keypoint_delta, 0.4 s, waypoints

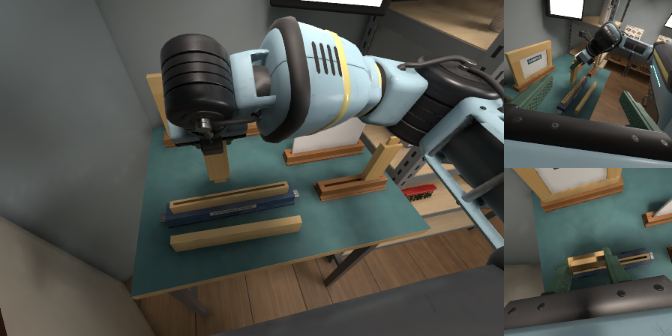R -76 287 319, -11 84 54, 98 -1 20, 47. L -344 119 90, 82 25 51, 52 1 -85, 110. Base. Head -12 49. Camera 512, 0 76 65, 100 0 0

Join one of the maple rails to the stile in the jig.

R420517470510500503491500499 L500500500 B500500500
